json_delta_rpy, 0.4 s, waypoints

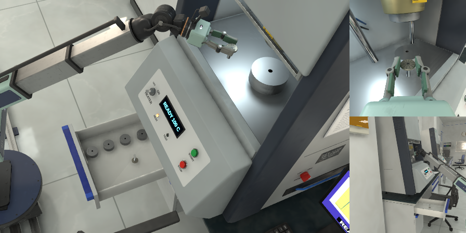R 1010 -197 767, 88 -43 -20, -44 -90 -1, 36. Base. Camera 623 -1100 1712, 14 56 -81, 98 -16 6

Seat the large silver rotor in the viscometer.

{"arm": {"position": {"x": 123.7, "y": -54.5, "z": -6.4}, "rotation": {"roll": -2.8, "pitch": -3.6, "yaw": 1.4}, "grip": 0.27}, "base": {"forward": 0.1, "left": -0.2, "turn_left": 0.0}}
